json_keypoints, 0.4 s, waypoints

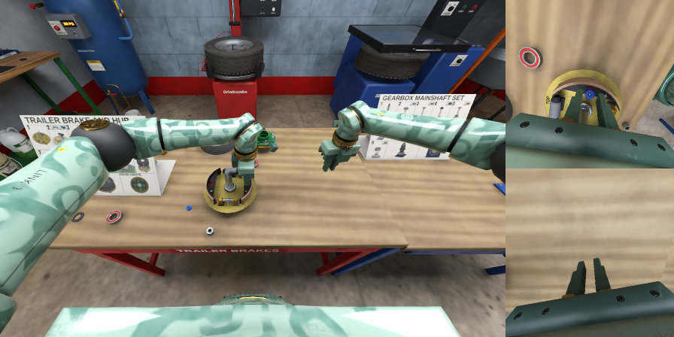R 536 -283 107, 0 0 -100, 16 -99 0, 16. L 491 19 99, 0 0 -100, -100 -2 0, 26. Base. Head 0 50. Camera 132 0 583, 64 0 -77, 0 -100 0
{"right": {"points": [535.1, -282.8, 226.7, 532.8, -265.0, 106.7, 538.4, -300.4, 106.7]}, "left": {"points": [491.1, 18.8, 219.4, 468.4, 18.9, 99.3, 514.3, 19.8, 99.4]}, "base": [0.0, 0.0, 0.000], "head": [-0.002, 0.873]}

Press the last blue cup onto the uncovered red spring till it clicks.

{"right": {"points": [534.6, -282.6, 227.0, 532.6, -264.8, 107.0, 538.2, -300.2, 107.0]}, "left": {"points": [491.5, 18.8, 240.5, 468.6, 18.9, 120.4, 514.5, 19.9, 120.5]}, "base": [-0.1, -0.2, 0.000]}
